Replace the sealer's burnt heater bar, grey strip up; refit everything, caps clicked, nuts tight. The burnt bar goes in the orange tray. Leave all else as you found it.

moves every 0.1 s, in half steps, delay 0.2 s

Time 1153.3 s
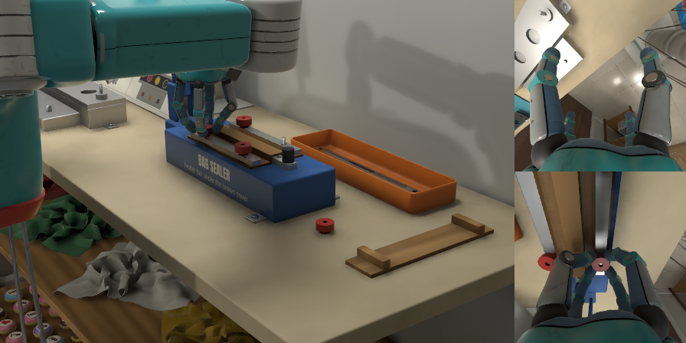C521 R474605568499600500401499515023t500483623i518500624m500519623r482500623e496553500 L390579620500600500563500422126t500573623i573500623m500427623r427500623e320532636

R499480499t500493500
R500472497500496500500t500495501i505500500m500504500r495500500
R506468490500484500500r498500501
R517468478500472500500r499500501
R535474454501462499500
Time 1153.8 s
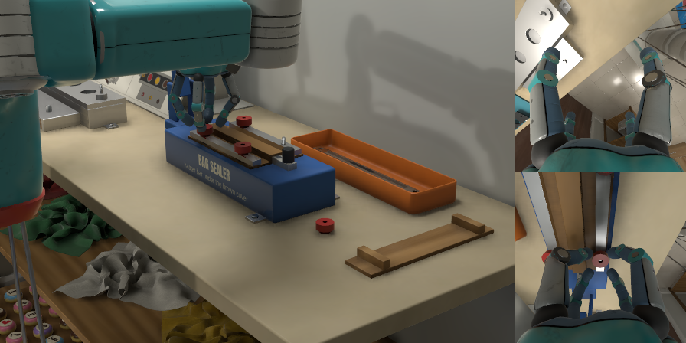C521 R475601568499600500401499513035t500475623i525500623m500524622r476500622e497551499 L390579620500600500563500422126t500573623i573500623m500427623r427500623e320532636

R551486433501454499500
R563494420500450500500
R566498417500448500500
R567498415500448500500
R564498415500448500500
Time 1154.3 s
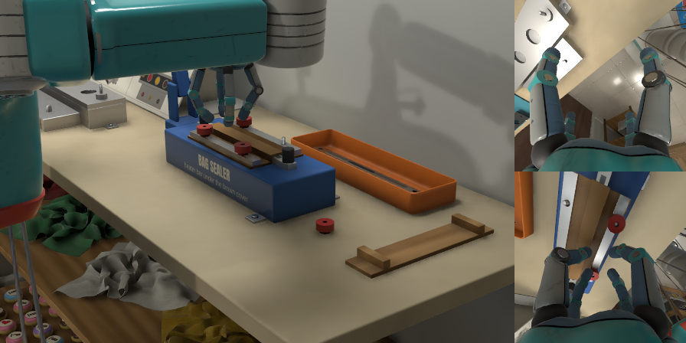C521 R489597550500600500405500469036t500475623i525500623m500524623r475500623e506549480 L390579620500600500563500422126t500573623i573500623m500427623r427500623e320532636

R566496417500448500500
R567496415500448500500
R567498415500448500500
R564502418501448499500
R555522429501446499500
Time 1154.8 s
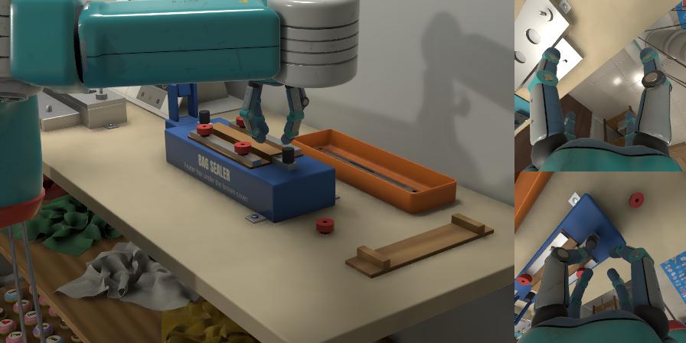C521 R507597528500600500430500429036t500475623i525500623m500524623r475500623e510547456 L390579620500600500563500422126t500573623i573500623m500427623r427500623e320532636

R545544443500442500500
R529564461500444500500
R516570479500452500500
R505558491501466499500
R500536497501478499500
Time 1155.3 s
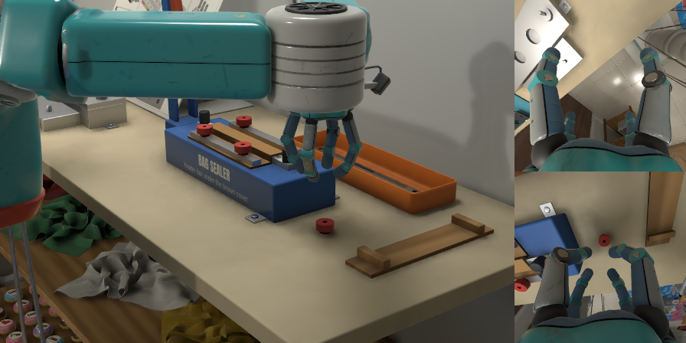C521 R517608515500600500468500405036t500475623i525500623m500524623r475500623e509552443 L390579620500600500563500422126t500573623i573500623m500427623r427500623e320532636

R499514499
hold
hold
hold
hold
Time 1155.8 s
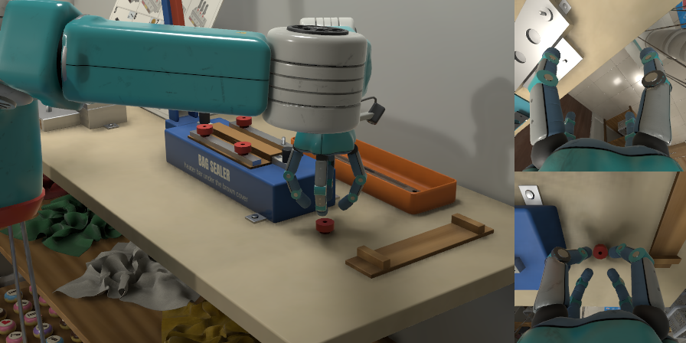C521 R517615514500600500481500402036t500475623i525500623m500524623r475500623e509554442 L390579620500600500563500422126t500573623i573500623m500427623r427500623e320532636

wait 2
R500504500
R501514501499500501500
R500524500
R500528500
R500524500
R500516500t500504500i496500500m500497501r505500500
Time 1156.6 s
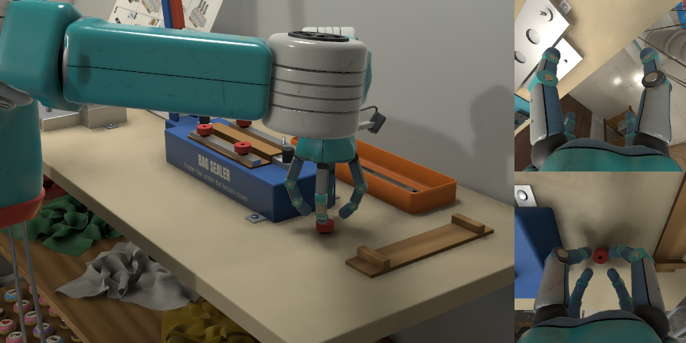C521 R518620514499600500481500402036t500475623i525500623m500524623r475500623e509557444 L390579620500600500563500422126t500573623i573500623m500427623r427500623e320532636

R499508499t500505500m500496501
R499502499t500505500i495500500r506500500
Rt500505500i495500500m500494500r506500500
Rt500505500i495500500m500494500r506500500
Rt500505500i495500500m500494500r506500500
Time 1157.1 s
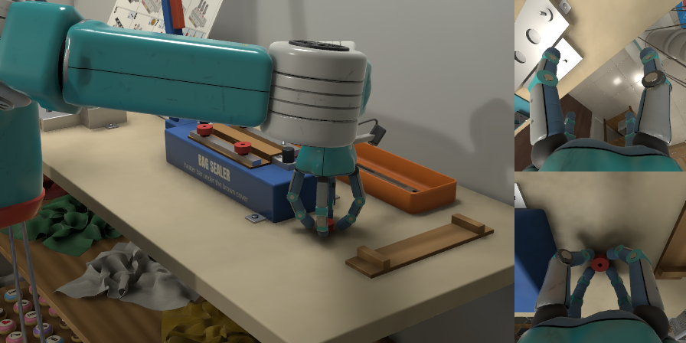C521 R518623514500600500481500402026t500481623i521500623m500521624r481500624e509558444 L390579620500600500563500422126t500573623i573500623m500427623r427500623e320532636

Rt500501500i499500500m500498499r502500499
Rt500504498i494500497m500493496r507500496
Rt500507495i489500494m500488493r512500493
R499496499t500510495i486500493m500485493r514500493
R499484499500498500500i487500494m500487494
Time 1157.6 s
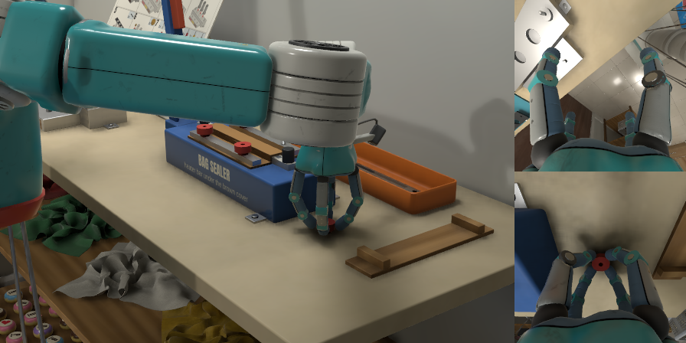C521 R518623514500600500481500402021t500483623i518500623m500518623r483500623e509558444 L390579620500600500563500422126t500573623i573500623m500427623r427500623e320532636

R499470499500492500500
R499450501500462500500t500508496
R499436504501430499500
R496428510501404499500
R493428517500390500500
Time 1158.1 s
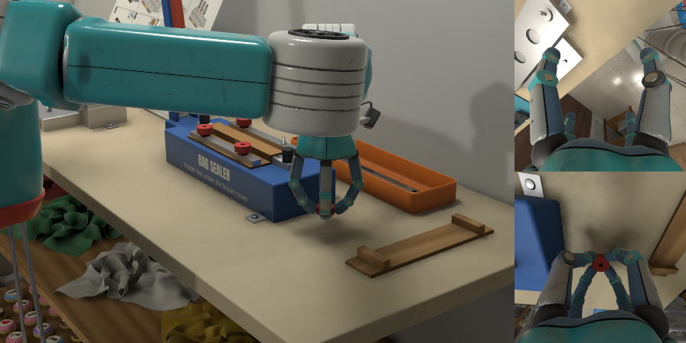C521 R518614515500600500508500400020t500483623i518500623m500517623r484500623e509553444 L390579620500600500563500422126t500573623i573500623m500427623r427500623e320532636

R489436530500384500500
R486450541501384501500
R483462552501384501500e503484554
R478474564500384500500
R476484575501382499500
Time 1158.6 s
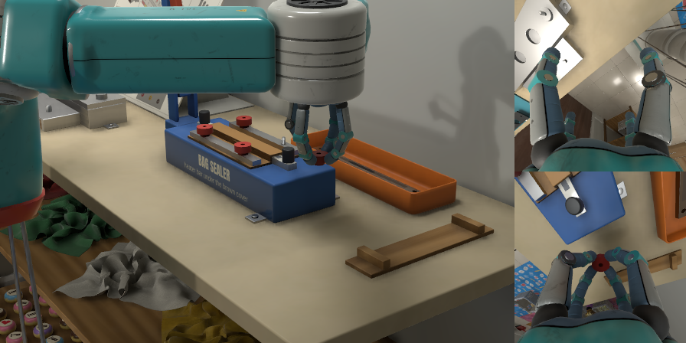C521 R515599524499600500590500457020t500483623i518500623m500517623r484500623e510547452 L390579620500600500563500422126t500573623i573500623m500427623r427500623e320531636

R473494582501382501500
R471496587501384501500
R471500584503384500500
R474504578503384500500
R479508567501388499500
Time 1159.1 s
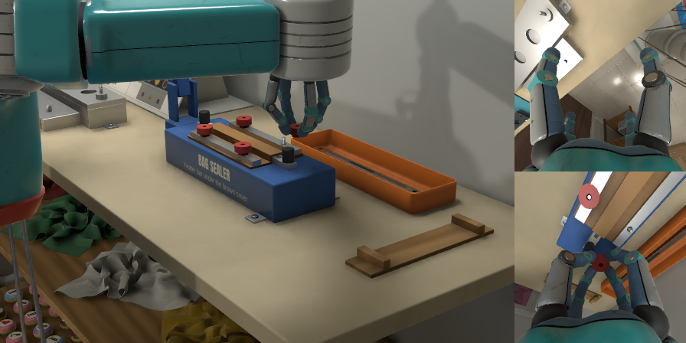C521 R508598546499600499581501559020t500483623i518500623m500517623r484500623e508548474 L390579620500600500563500422126t500573623i573500623m500427623r427500623e320531636

R486512541501410499500
R493514517503436500500
R497510503501466501500
hold
hold
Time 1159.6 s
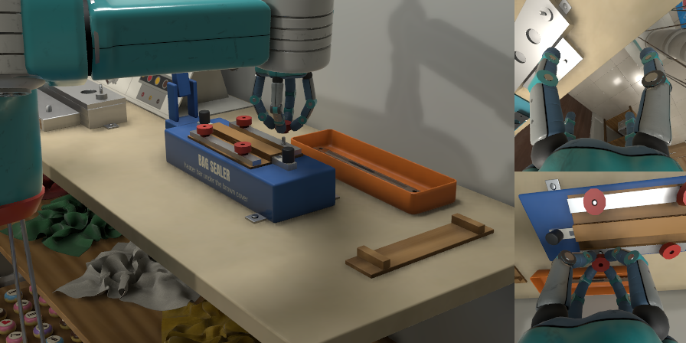C521 R505601556500600500523500597020t500483623i518500623m500517623r484500623e505550484 L390579620500600500563500422126t500573623i573500623m500427623r427500623e320531636

hold
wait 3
R500498497
hold
R500502497
R500506497
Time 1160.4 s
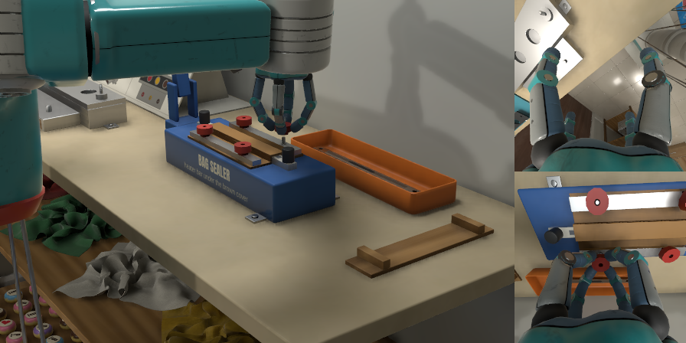C521 R505601556499600500522500597020t500483623i518500623m500517623r484500623e505550484 L390579620500600500563500422126t500573623i573500623m500427623r427500623e320531636

R500508497
R499506499
R499506499
R499508499
R499506499
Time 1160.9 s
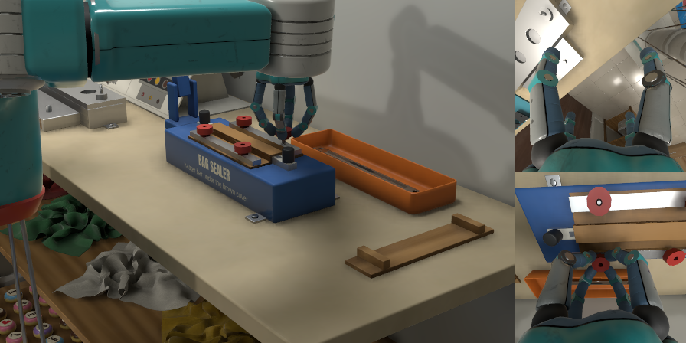C521 R505604556499600500522500597020t500483623i518500623m500517623r484500623e505551484 L390579620500600500563500422126t500573623i573500623m500427623r427500623e320531636

hold
hold
R500500497500548500500
R500500497500598500500
R500502497499618499500
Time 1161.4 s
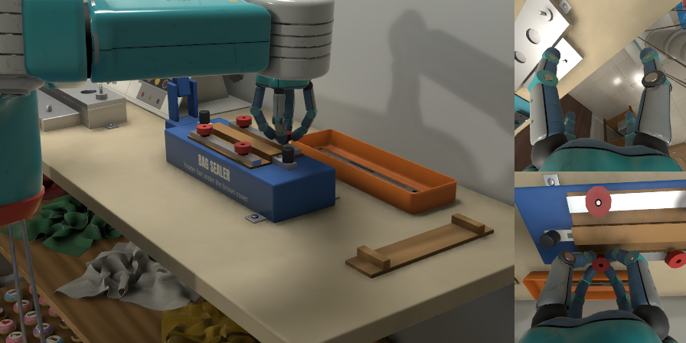C521 R505605556500600500526500597020t500484622i518500623m500517623r484500623e505552483 L390579620500600500563500422126t500573623i573500623m500427623r427500623e320531636

R499502499500620500500
R499500499500622500500
R501500499499622501500
R501502499499622501500
R501500499500622500500
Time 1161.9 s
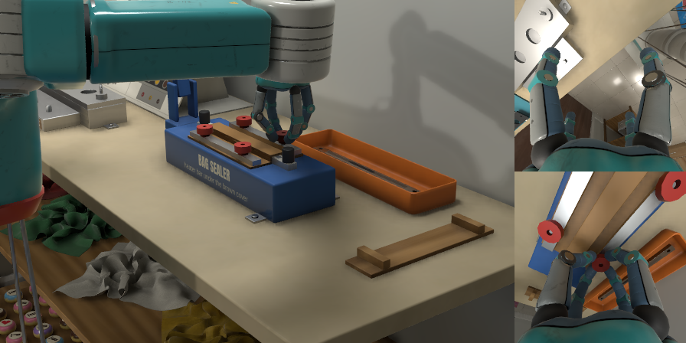C521 R505605556500600501597500524020t500483623i518500623m500517623r484500623e505552483 L390579620500600500563500422126t500573623i573500623m500427623r427500623e320531636

R501500499500622500500
R501502499499622499500t500509496i487499494m501488495r512499495
R501502499499620499500
R501500499500620500500
R503500497500622500500
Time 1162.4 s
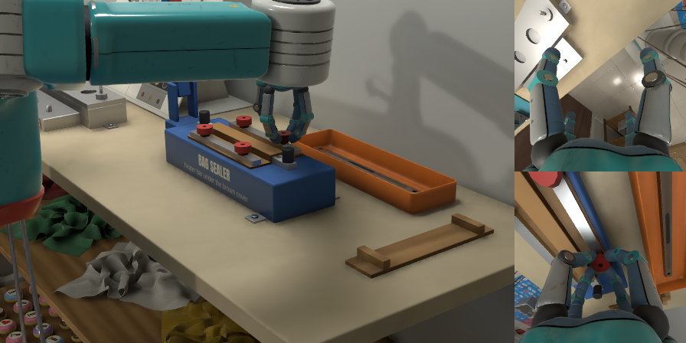C521 R505605556501600501565500424020t500483623i518500622m500517623r484500623e505553483 L390579620500600500563500422126t500573623i573500623m500427623r427500623e320531636

R503502497500622500500
R503502497499622499500i488499494m501488495r513499494
R501502496497622500500
R501502496499622501500e499516504
R501502496500622500500
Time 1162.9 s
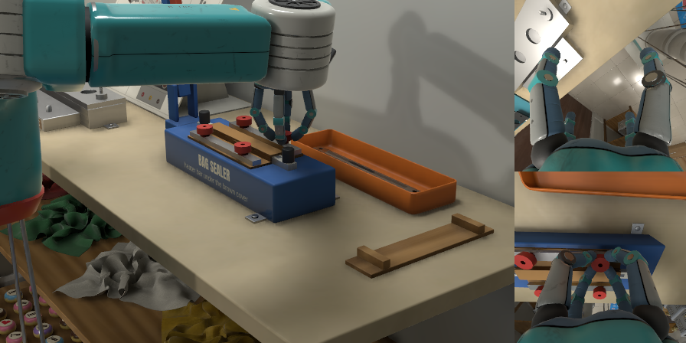C521 R505605556501600500452501412020t500483623i517500622m500517623r483500623e504554484 L390579620500600500563500422126t500573623i573500623m500427623r427500623e320531636

R501502496499622499500
R501502496497622500500
R501502496499620501500
R501502496500622500500i488499495r513499494
R501502496497622500500i488499495r513499494
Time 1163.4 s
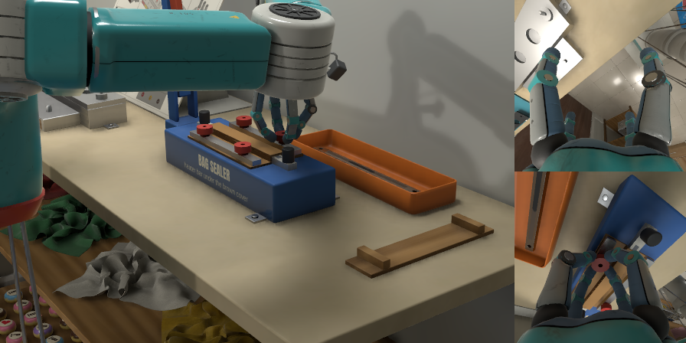C521 R505605556501600500400501492020t500483623i517500622m500517623r483500623e504557484 L390579620500600500563500422126t500573623i573500623m500427623r427500623e320532636

R500502497497622500500i488499495r513499494
R500502497497620500500i488499494m500487494r513499494
R500502497500612500500t500506497i491499496m500490496r510499496
R500502497500572500500t500502499i497500499m500497499r503500499
R500502497500520500500t500499500i501500500m500501500r499500500
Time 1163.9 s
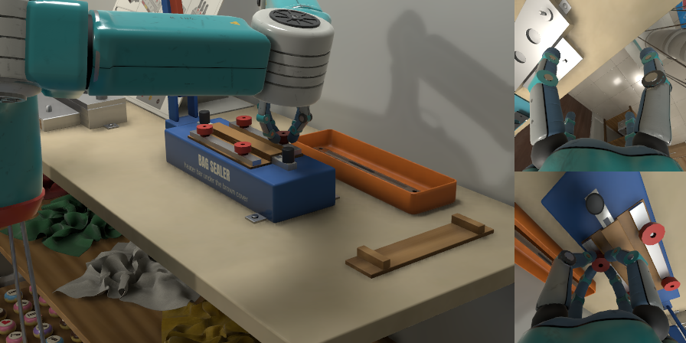C521 R505605556500600500455501589020t500484623i518500622m500517623r484500623e504559484 L390579620500600500563500422126t500573623i573500623m500427623r427500623e320532636

R500502497499456501500t500498500i502500500m500502500r498500500
R500502497500406500500t500497500i503500500m500503500r497500500
R499498499500384500500t500496500i504500500m500504500r496500500
R499496499501378499500t500495500i505500500m500506499r494500500
R499496499501380499500t500496500m500504499
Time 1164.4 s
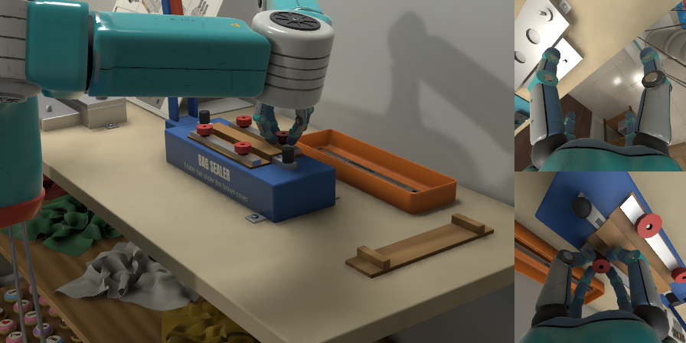C521 R505606556500600499428501569026t500481623i520500623m500521624r481500623e504558484 L390579620500600500563500422126t500573623i573500623m500427623r427500623e320532636

R499496499500378500500m500502500
R499496499500378500500t500498500
R499496499500380500500
R499496499501378499500
R499496499503378500500
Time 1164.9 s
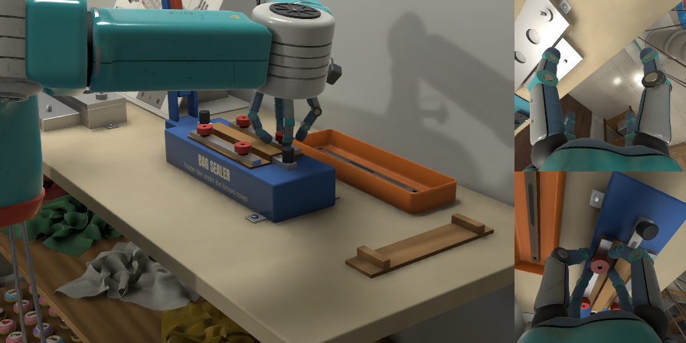C521 R505605555501600499406501466035t500476623i525500623m500525623r476500623e504556484 L390579620500600500563500422126t500573623i573500623m500427623r427500623e320532636

R499496499501378501500
R499496499500380500500
R500498500501378499500
R500498500500378500500
R499496499500380500500
